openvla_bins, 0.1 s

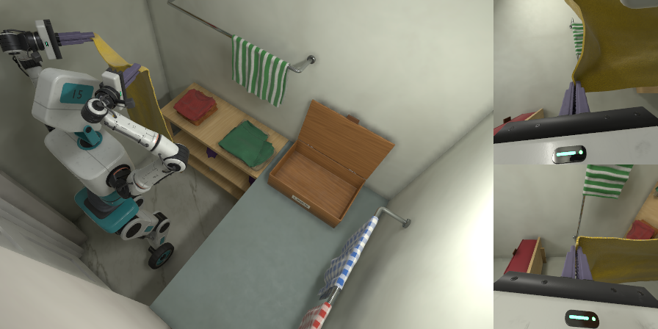R -397 -346 1059, 25 -71 66, -17 64 75, 3. L -601 -493 1136, 86 -28 43, -17 64 75, 3. Base. Camera 2303, 5 -51 -86

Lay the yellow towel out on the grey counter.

128 128 128 128 128 128 10 128 128 128 128 128 128 0 133 128 123
